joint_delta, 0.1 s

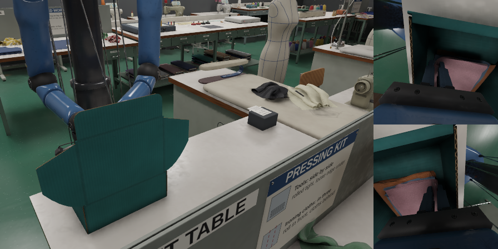R joints -7 -17 104 4 -91 -84, 306 -172 73, -7 7 -100, -100 -1 7, 13. L joints -47 1 87 7 -87 -43, 305 -67 72, -7 -9 -99, 100 -1 -7, 13. Torso joints 841. Base. Camera 1174 -414 724, -70 54 -46, 60 80 3

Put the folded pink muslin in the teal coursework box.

R505503533502450499500 L506499537508455501500 B500500500
